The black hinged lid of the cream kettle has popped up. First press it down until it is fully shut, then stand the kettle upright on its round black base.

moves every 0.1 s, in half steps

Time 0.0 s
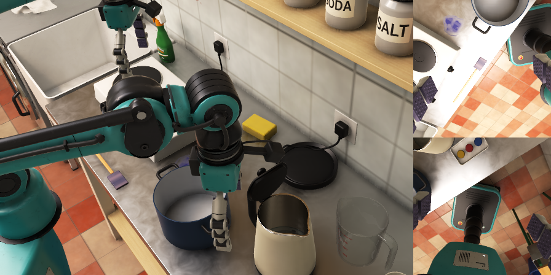C543 R488664373500600500482500402116e383600351 L439652480500600500481500402116e349591423

R497496497 L497496497500500500460
L509506490500504500460
L530524477500512500460
L555546462500522500500
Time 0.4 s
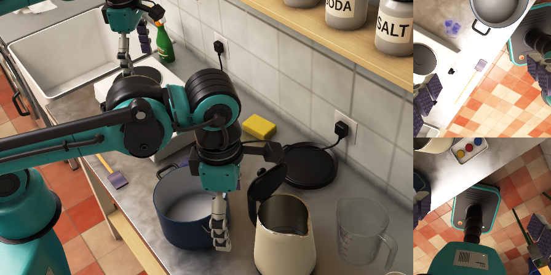C543 R488664373500600500482500402116e383600351 L441653479500600500479500402106e349591424

R498498499 L577562450500530500460
L590572441501534498473
L595576438501536498500
L596578436499538498500
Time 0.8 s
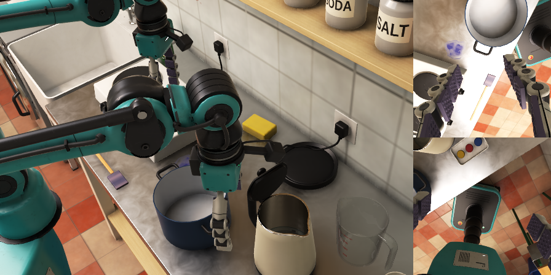C543 R488664373500600500482500402116e383600351 L455665470499600500462500408056e357590429

L596580436498538499500
L598580435498538499500
L598580435501538498500
L598578435501538498500
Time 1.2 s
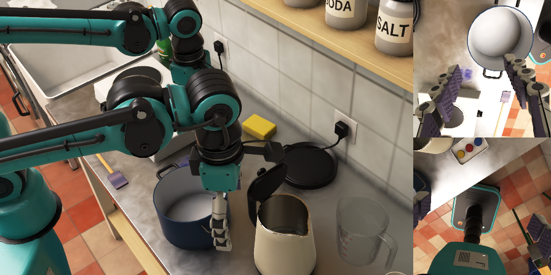C543 R488664373500600500482500402116e383600351 L474681459499600501440500420056e372591433

L596578436499538498500
L596578436499538498500
L596578436499538498500
L585570444501534498500
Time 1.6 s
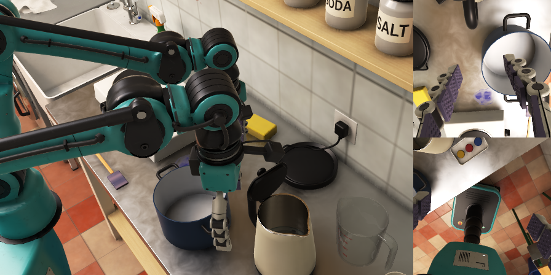C543 R488664373500600500482500402116e383600351 L491695448500600500424500435056e390595434

L570556454501526498500
L545536467499518498500
L522516481
hold
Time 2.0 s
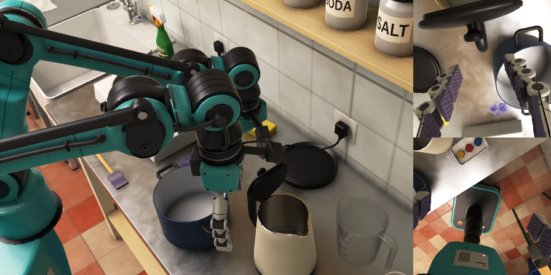C543 R488664373500600500482500402116e383600351 L499702443500600500418500443056e400600434

hold
L498496499500500500500
hold
hold
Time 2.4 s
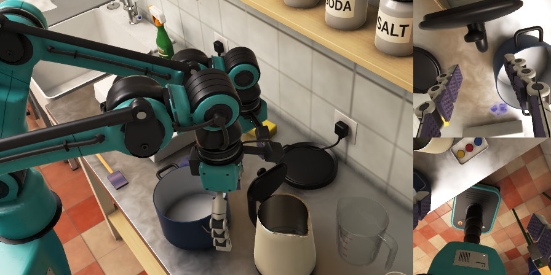C543 R488664373500600500482500402116e383600351 L499702443500600500417500444056e400600434

L511498478
L523498457
L538502434
L547506424
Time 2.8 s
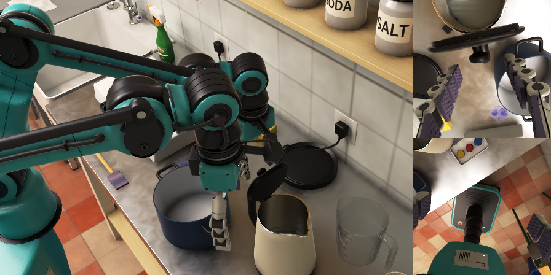C543 R488664373500600500482500402116e383600351 L502702438500600500417500444056e403602432

L548516422
L547524426
L540536435
L535546446
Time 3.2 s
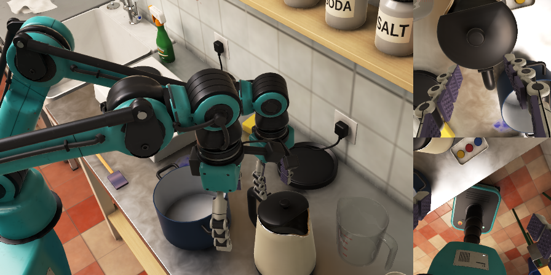C543 R488664373500600500482500402116e383600351 L512707424500600500417500444056e411607428

L526552455
L520552466
L511544478
L504534487
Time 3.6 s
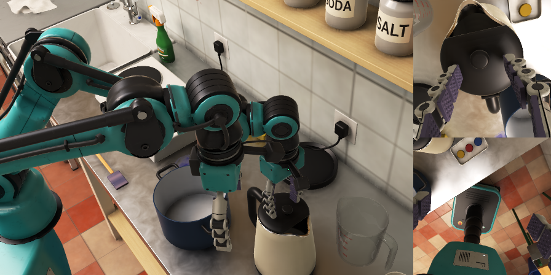C543 R488664373500600500482500402116e383600351 L515716419500600500417500444056e417612426

L500524494
L499518498
L498512499
hold
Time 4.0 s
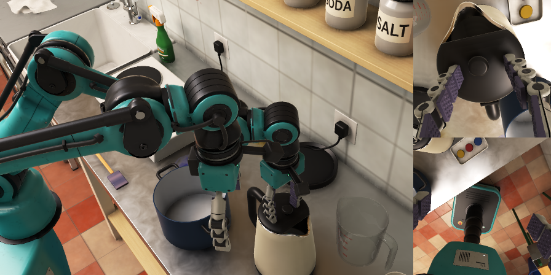C543 R488664373500600500482500402116e383600351 L515719419500600500417500444057e419613426

hold
L500506500501500498497
L500506500501500498508
hold
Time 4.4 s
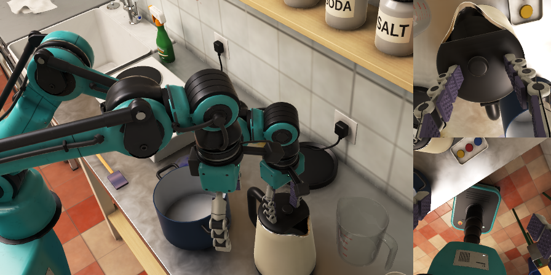C543 R488664373500600500482500402116e383600351 L515719419500600500417500444057e419613426

hold
hold
hold
hold
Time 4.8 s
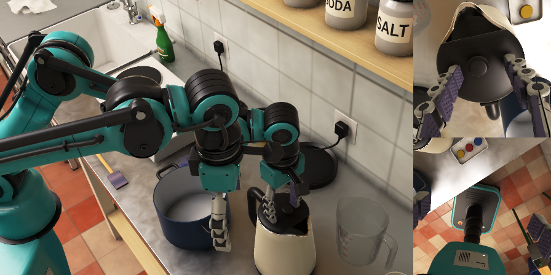C543 R488664373500600500482500402116e383600351 L515719419500600500417500444056e419613426

hold
L493482510500500500510
L484460527500500500506
L461452553
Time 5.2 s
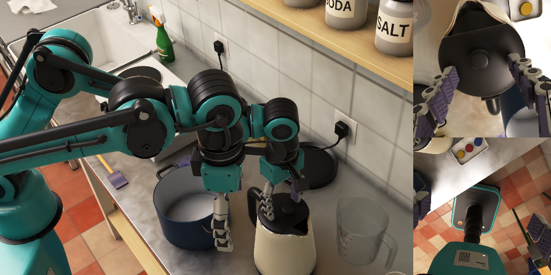C543 R489664373500600500482500402116e383600351 L514716421499600500417500444066e418612426

L442464577
L435502585
L444536577
L464572550
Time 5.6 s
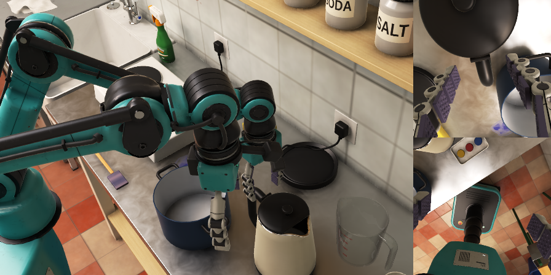C543 R488664373500600500482500402116e383600351 L505716433500600500417500444062e411607431

L484594520
L496602501
L500598494
L500580492
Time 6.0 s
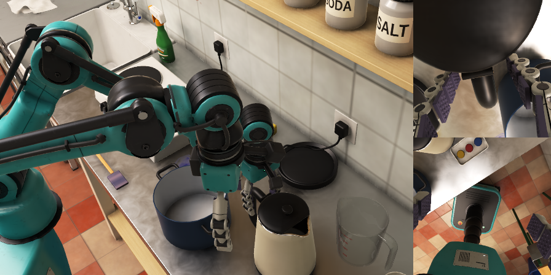C543 R488664373500600500482500402116e383600351 L504734436500600500417500444063e418612432

L500560494
L499534496
L499516498
L499502498
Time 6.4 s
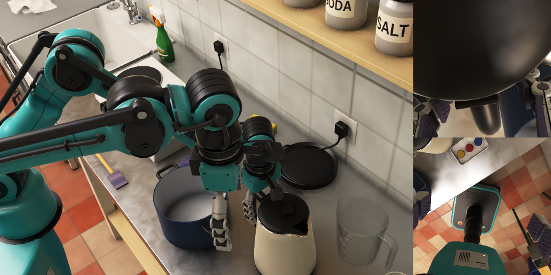C543 R488664373500600500482500402116e383600351 L504741435500600500417500444063e423616432

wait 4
L497494497
L497492497
hold
hold
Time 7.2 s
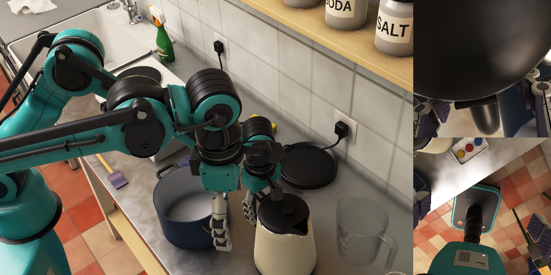C543 R488664373500600500482500402116e383600351 L504741435500600500417500444063e423616432

hold
L496496499501500498460
L496496499501500498460
L496496499500500500460
L498496499500500500500
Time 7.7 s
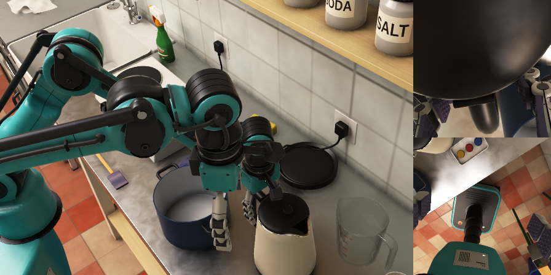C543 R488664373500600500482500402116e383600351 L504740435500600500417500444063e422616432

hold
hold
L497496497500500500460
L497496497500500500460
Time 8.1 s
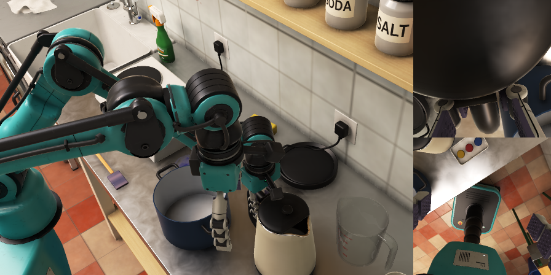C543 R488664373500600500482500402116e383600351 L504740435500600500418500443021e422616432

hold
hold
L497494497
L497476497
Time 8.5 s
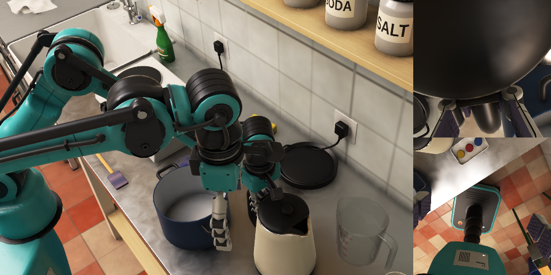C543 R488664373500600500482500402116e383600351 L504740435500600500418500443019e422616432

L497452497500498500500
L499434504500486500500
L500428513495472496500
L500434523495460494500
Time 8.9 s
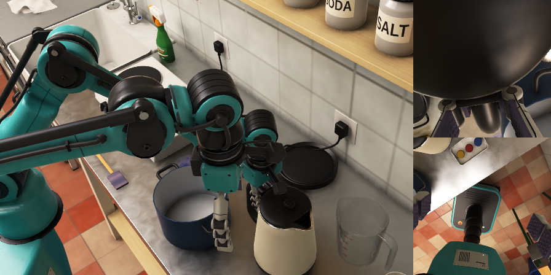C543 R489664373500600500482500402116e382600351 L505734436498600502421500438019e419613432

L502450530497454497500
L502466528497454497500
L504480528497452497500
L503484526497454497500
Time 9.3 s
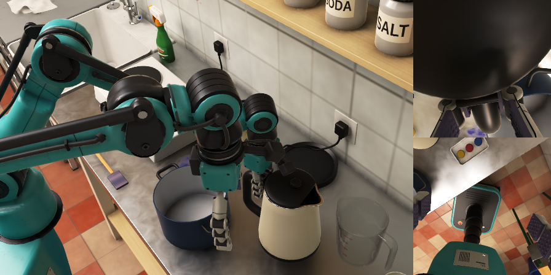C543 R489664373500600500482500402116e383600351 L505729441498600502441500419019e418612434

L502484528497452497500
L502482528495454494500
L506484529493454494500
L508484529495454494500
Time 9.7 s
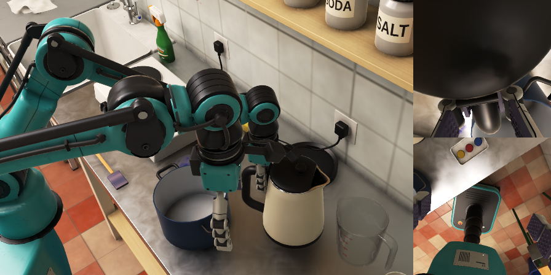C543 R488664373500600500482500402116e382600351 L506728446497600500466499406019e418612436

L510484528497454495500
L512484529497454495500
L514484529497454495500
L516484530497452495500
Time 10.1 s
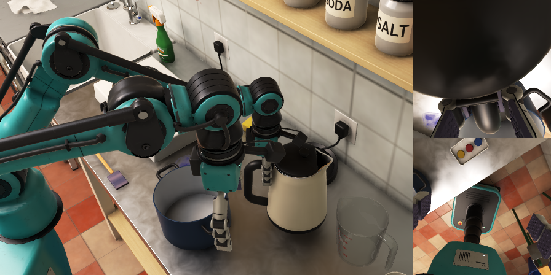C543 R489664373500600500482500402116e382600351 L509728451497600499490499401019e420614439

L518484530497452495500
L523484530497452495500
L524484530497454495500
L526484531499454498500
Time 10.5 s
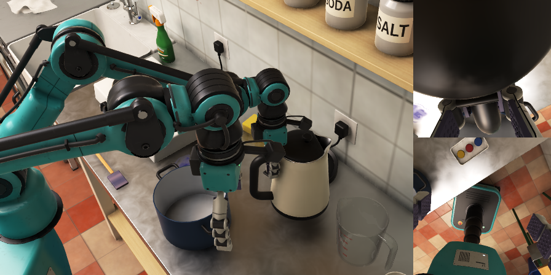C543 R488664373500600500482500402116e382600351 L513727457496600496522497403019e422617442

L528484531499454498500
L531484530497452497500
L533484530497452495500
L532484532499452496500
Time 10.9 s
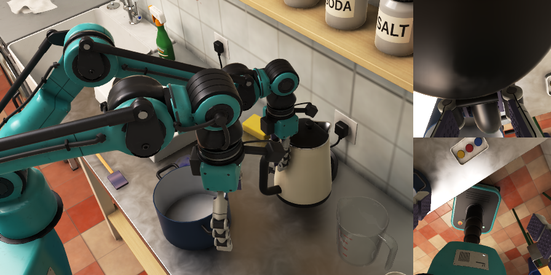C543 R489664373500600500482500402116e382600351 L519726462496600493549496413019e426622445

L532484532499454496500
L531484530499454496500
L531486530497454495500
L527490529499460496500
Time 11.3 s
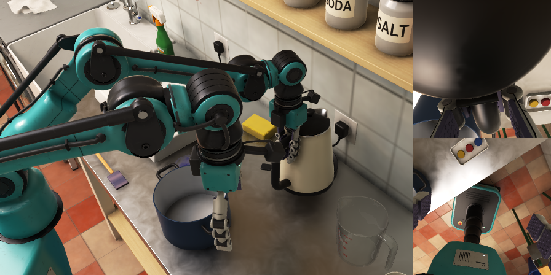C543 R488664373500600500482500402116e382600351 L524726468497599490571495430019e429627448

L522498523499468496500
L513498514501480496500
hold
hold
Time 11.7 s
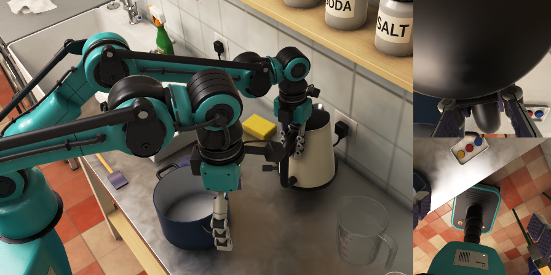C543 R489664373500600500482500402116e382600351 L528728471499599487580494441019e431630451

L497486497506500495500
L497486497507500498500
hold
L498488499507498498500
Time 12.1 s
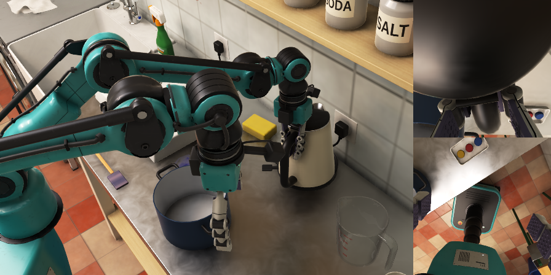C543 R488664373500600500482500402116e382600351 L528728471498599489581495442019e431631450

hold
L496486499
hold
L496490499505500497500
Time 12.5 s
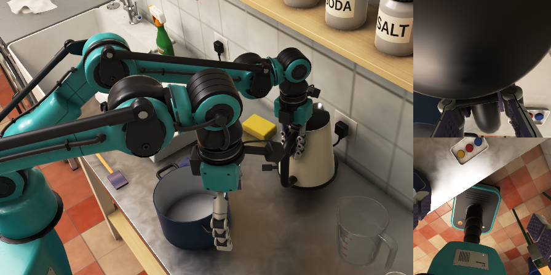C543 R488664373500600500482500402116e382600351 L528728471498599489581495442019e431630450

L498504501
L498516508504502499500
L500522515505502497500
L501520525507502498500
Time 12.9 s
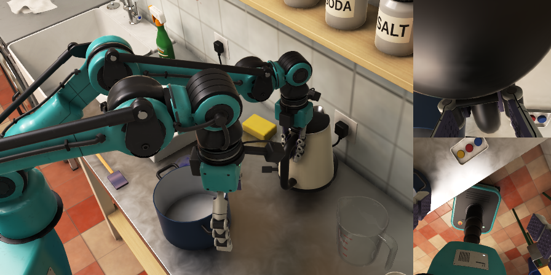C543 R488664373500600500482500402116e382600351 L528731472497599489581496442019e433633451

L503514532510500495500
L504508535512500495500
L505510533509500497500
L506514531512500495500
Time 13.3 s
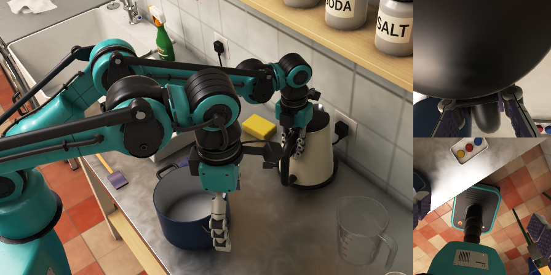C543 R488664373500600500482500402116e382600351 L529734477498600494581498441019e434636452

L506516529512500495500
L506518529512500495500
L506520529510498493500
L505518526511498491500
